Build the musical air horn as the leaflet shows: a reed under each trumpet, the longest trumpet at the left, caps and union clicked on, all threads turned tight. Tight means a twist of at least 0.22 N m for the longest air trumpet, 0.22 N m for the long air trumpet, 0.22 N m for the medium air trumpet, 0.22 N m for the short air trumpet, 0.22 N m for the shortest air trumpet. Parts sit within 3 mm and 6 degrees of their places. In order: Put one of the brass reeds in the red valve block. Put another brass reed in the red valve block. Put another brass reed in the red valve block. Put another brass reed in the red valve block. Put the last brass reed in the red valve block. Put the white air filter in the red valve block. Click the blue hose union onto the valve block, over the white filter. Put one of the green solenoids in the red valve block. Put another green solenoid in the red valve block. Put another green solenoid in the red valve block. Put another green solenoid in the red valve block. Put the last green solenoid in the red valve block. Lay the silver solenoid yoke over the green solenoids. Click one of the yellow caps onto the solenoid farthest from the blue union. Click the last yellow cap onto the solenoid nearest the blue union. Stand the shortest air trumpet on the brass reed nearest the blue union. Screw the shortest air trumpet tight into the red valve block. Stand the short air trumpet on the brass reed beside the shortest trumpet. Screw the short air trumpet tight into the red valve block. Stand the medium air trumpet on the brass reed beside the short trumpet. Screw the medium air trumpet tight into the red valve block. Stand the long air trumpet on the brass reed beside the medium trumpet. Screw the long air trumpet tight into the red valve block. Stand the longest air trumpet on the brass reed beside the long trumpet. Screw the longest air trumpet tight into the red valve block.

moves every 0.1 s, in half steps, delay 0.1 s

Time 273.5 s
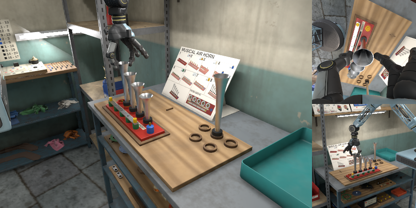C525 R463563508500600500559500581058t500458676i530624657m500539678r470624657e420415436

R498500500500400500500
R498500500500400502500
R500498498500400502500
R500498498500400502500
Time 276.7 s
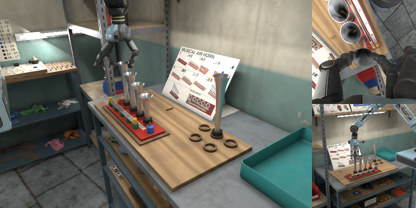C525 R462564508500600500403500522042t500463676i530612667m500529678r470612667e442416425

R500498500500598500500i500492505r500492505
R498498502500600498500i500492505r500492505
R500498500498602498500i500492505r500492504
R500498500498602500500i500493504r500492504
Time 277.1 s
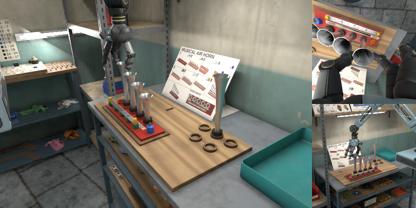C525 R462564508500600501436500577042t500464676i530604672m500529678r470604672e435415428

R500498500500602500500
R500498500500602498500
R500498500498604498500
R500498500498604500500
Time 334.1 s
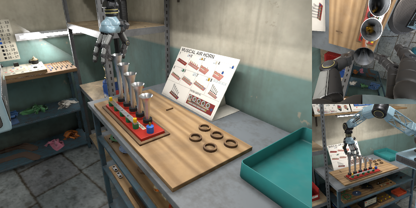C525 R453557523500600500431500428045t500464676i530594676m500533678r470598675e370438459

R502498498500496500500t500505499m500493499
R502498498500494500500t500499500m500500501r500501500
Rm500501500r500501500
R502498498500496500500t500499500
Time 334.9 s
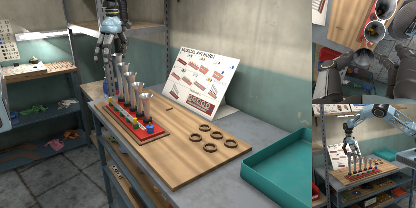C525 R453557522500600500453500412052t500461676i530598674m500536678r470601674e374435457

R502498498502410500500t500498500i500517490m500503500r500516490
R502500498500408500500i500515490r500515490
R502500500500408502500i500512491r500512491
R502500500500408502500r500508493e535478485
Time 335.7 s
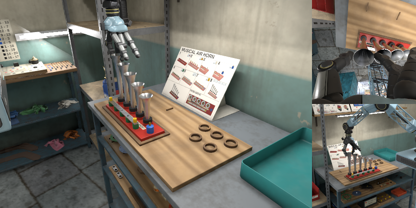C525 R454557522500600499572499431057t500459676i530625657m500539678r470624658e387425451

R500498502502404502500
R500498500502404502500e535484483
R500498500500404500500
R500500502500406500500
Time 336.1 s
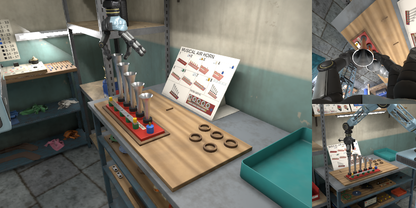C525 R454556523500600500600500496057t500459676i530625657m500539678r470624657e396422448

R500500502500406502500
R500500500500404502500
R500498500500404502500
R498498500500406502500
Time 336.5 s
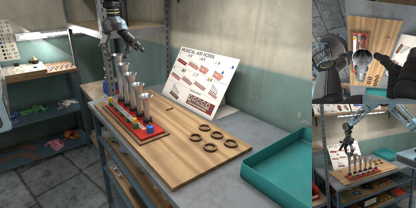C525 R454557523500600499572500569057t500458676i530625657m500539678r470624657e406419444

R500498500502406500500
R500500500502404502500e533494486
R498500500500404502500
R496500500500402500500
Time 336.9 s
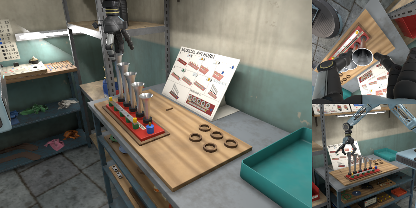C525 R454556523500600500518500598058t500458676i530625657m500539678r470624657e412417441

R498498500500402500500
R500498498500402502500
R500500498500404502500
R500500498500408502500
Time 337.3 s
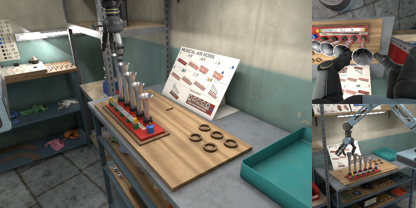C525 R453556523500600500447500585058t500458676i530625657m500539678r470625657e420417438

R498500498500416500500
R498500500500442500500
hold
hold
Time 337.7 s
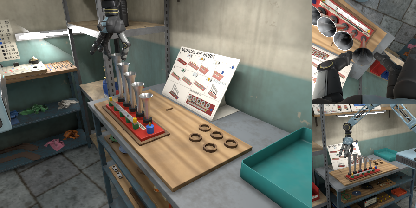C525 R453556523500600500412500547058t500458676i530625657m500539678r470624657e428417435

hold
Rt500503500m500497500
R502498498500504500500t500505500m500495500
Rt500505500m500495500
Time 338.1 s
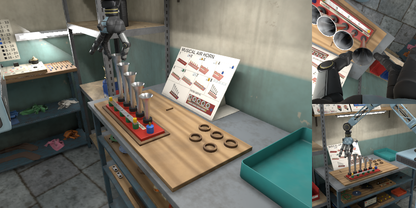C525 R453556523500600500412500548056t500459676i530625657m500538678r470624657e428417435

R500500500500504500500t500501500m500495500
Rm500495500
R498500500500502500500m500495500
R498498500500502500500m500495500
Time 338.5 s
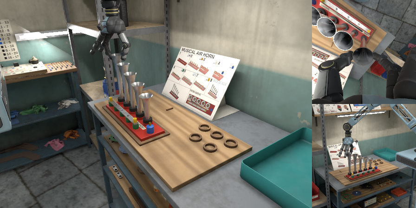C525 R453556523500600500414500551047t500460676i530625657m500531678r470624657e427417435

R500498500500506500500m500495500
R500500500500522500500t500503499m500496499
R500500500500544500500t500509498i500497502m500489496r500495504
R502500500500570500500t500515496i500493506m500481493r500493506
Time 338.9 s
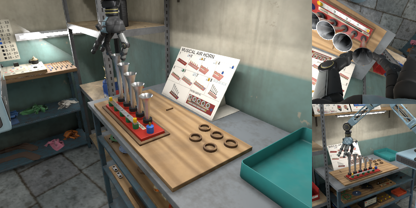C525 R453557523500600500423500564045t500461676i530624658m500529678r470624658e426417436

R502500500500590500500t500516496i500493506m500479492r500492506e459498515
R500498500500598498500t500516496i500492506m500479493r500492506
R500498500500598498500i500492506r500492506
R500498500500598498500i500492506r500492505
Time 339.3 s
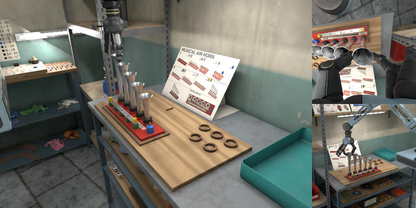C525 R454557523500600500483500598043t500462675i530614666m500528677r470614665e417417439

R500498500500598498500i500492505r500492505
R498498500500598500500i500492505r500492505
R498498500500598500500i500494504r500492505
R498498500500598498500i500493504r500492505e453508517
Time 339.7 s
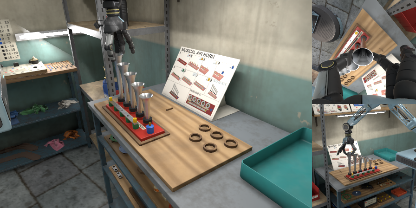C525 R455557523500600500553500585043t500462675i530605671m500528677r470604672e410418442

R498498500500598498500i500495503r500491504
R496498502500598500500i500498501
R498498502500598500500i500498501r500496502
R496498502498598500500
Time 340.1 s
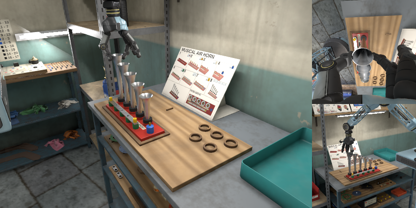C525 R455557522500600500596500527043t500462675i530601674m500528677r470595676e401420445

R496498502498600498500e451516522
R498498504500598498500
R496498504500596498500
R498498504500590500500
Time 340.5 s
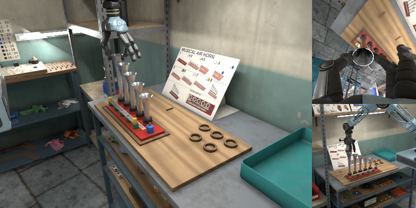C525 R454557522500600500590500456043t500463675i530600675m500529678r470595676e392423449

R498498504500578500500e465518515
R500498504500566500500
R500498502500558498500
R498498502500558500500
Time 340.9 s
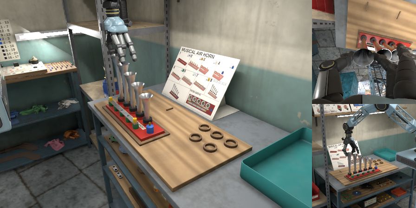C525 R454557522500600500557499418044t500463675i530600675m500530678r470595676e385426452

R498498500500558500500
R498496500500558500500
R494498498500558500500t500513497i500499500m500475492
R492500499500554500500e473516510
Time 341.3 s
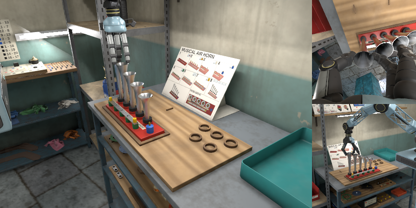C525 R455557522500600500519499402041t500466675i530599675m500530678r470595676e381429454

R492500501500552500500e473518510
R492500505500552500500t500509498i500497501m500476492e475516510
R490502505500550500500e479514510
R486502507502544500500t500507498i500497501e480514507
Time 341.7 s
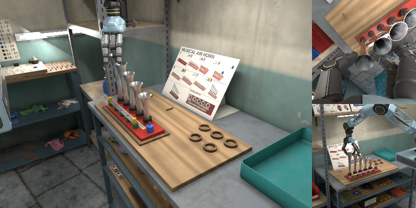C525 R456556521501600499482499402034t500472674i530596676m500529678r470595676e377432456

R485500509502534500500e482512505
R483500511500524502500
R487500511500514502500
hold
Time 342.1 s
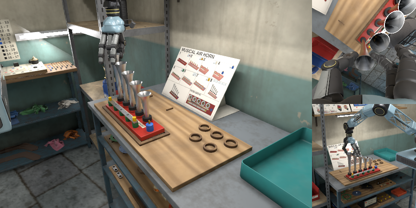C525 R455557521500600500464500407033t500472674i530595676m500528678r470595676e375434457

hold
hold
R489500509500524500500
R487500509500546500500
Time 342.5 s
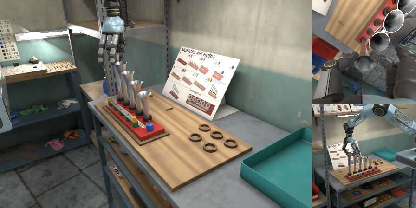C525 R455557521500600500462500408033t500472674i530595676m500528678r470595676e375434457

R485500511500554500500
R487500513500548500500
R489500511502528500500
R491498509502510502500m500487495
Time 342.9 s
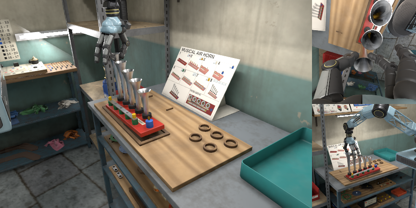C525 R454557521501600500432500427022t500473673i530595676m500519676r470595676e371437459

Rm500488495
hold
R489496511500500500500
Rt500502500m500493498
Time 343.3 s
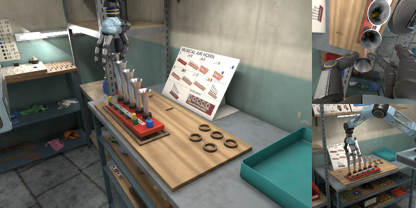C525 R454557521500600500431500428022t500473673i530595676m500519676r470595676e371437459

Rt500501500m500499500
Rt500499500m500501500
hold
Rt500499500m500499499
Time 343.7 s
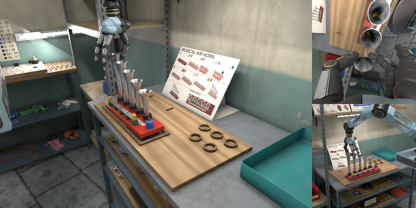C525 R455557521501600500431500428029t500472674i530595676m500524677r470595676e371437459

Rt500499500
Rt500496499m500500498
Rt500489501i500514493m500509499r500514492
Rt500483501i500520489m500514499r500519489
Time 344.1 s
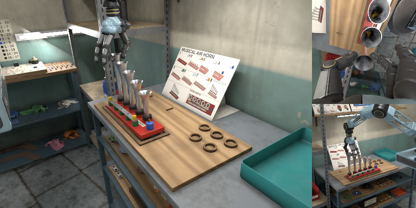C525 R454557521501600500431500428043t500466674i530598675m500532678r470598675e371437458

Rt500480501i500522486m500515499r500523485
Rt500482500i500515489m500515500r500517488
R504500498t500488501i500511491m500512501r500511492
R504500498t500491501m500509501r500506495
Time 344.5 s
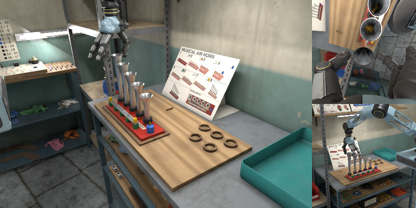C525 R453556522500600500431500428076t500448675i530619662m500547677r470620661e370437458

Ri500504497m500507501
Rt500497500i500502498
Rt500499500r500501499
R498492500t500501500
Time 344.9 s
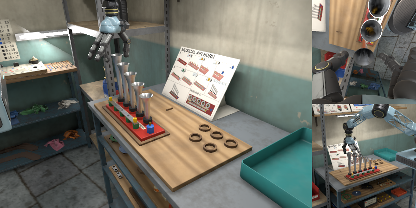C525 R453556522500600500431500428090t500442676i530624657m500555678r470624657e371437458

R498474500t500501500
R500450498e493482486
R500432494e490474479
R495424488e490464473
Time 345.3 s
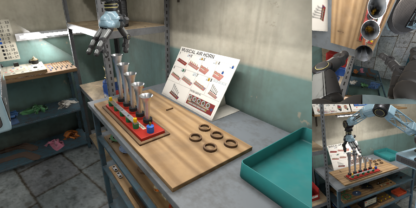C525 R453547522500600500431500428090t500442676i530624657m500555678r470624657e369434455

R493422480e487458465
R489430465
R482444449
R480460443
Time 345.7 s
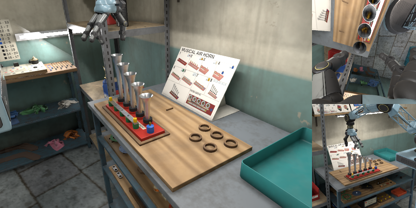C525 R451534517500600501431501428090t500442676i530624657m500555678r470624657e367426449

R480474449
R488486467
R495496484
hold
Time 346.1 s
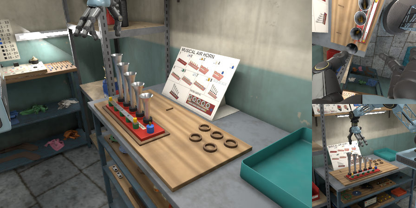C525 R448529507500600501431501428090t500442676i530624657m500555678r470624657e363418440

hold
hold
hold
hold
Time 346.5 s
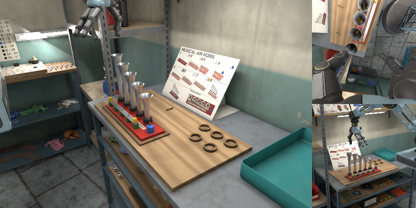C525 R448529507500600500431500428090t500442676i530624657m500555678r470624657e363418440

hold
hold
hold
hold
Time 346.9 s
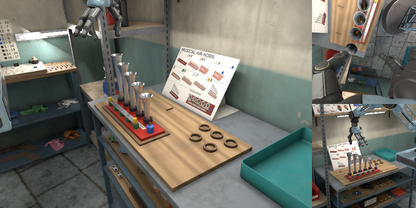C525 R448529507500600500431500428090t500442676i530624657m500555678r470624657e363418440

hold
hold
hold
hold
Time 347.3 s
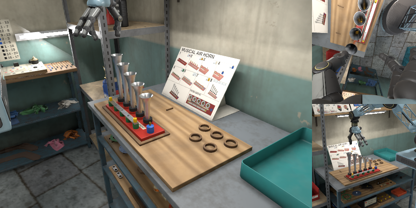C525 R448529507500600500431500428090t500442676i530624657m500555678r470624657e363418440

done
